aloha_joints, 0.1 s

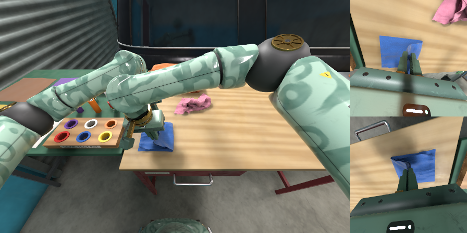R joints 115 -7 -102 92 129 -103 129, 424 75 884, 9 -15 -98, 0 99 -15, 2. L joints 87 29 -69 94 125 -113 -81, 524 80 885, -9 -26 -96, 0 -96 26, 9. Torso joints 220. Base. Head 0 49. Camera 198 0 1250, 66 0 -75, 0 -100 0
[1.516, 0.501, -1.202, 1.645, 2.180, -1.973, -1.415, 0.08, 2.005, -0.119, -1.782, 1.602, 2.254, -1.803, 2.247, 0.02, 0.220, 0.000, 0.000, 0.000, 0.000, 0.850]

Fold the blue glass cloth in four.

[1.454, 0.552, -1.164, 1.668, 2.151, -1.937, -1.480, 0.06, 1.983, -0.186, -1.806, 1.525, 2.259, -1.814, 2.240, 0.00, 0.220, 0.000, 0.000, 0.000, 0.000, 0.848]
